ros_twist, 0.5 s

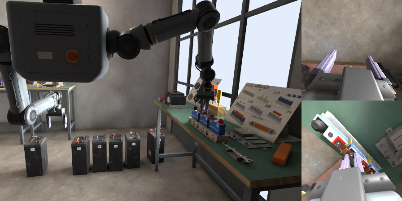R 223 -675 932, 0 0 -100, -42 -91 0, 16. L 454 259 751, 0 0 -100, 0 -100 0, 94. Base. Camera -770 -295 1175, 98 -7 -19, -6 -100 3

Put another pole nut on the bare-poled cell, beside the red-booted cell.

right_twist: {linear: {x: -0.024, y: -0.017, z: 0.054}, angular: {x: 0.00, y: 0.00, z: 0.18}}
right_gripper: {position: 0.016}
left_twist: {linear: {x: 0.000, y: 0.000, z: 0.000}, angular: {x: 0.00, y: 0.00, z: 0.00}}
left_gripper: {position: 0.094}
cmd_vel: {linear: {x: 0.000, y: 0.000}, angular: {z: 0.000}}
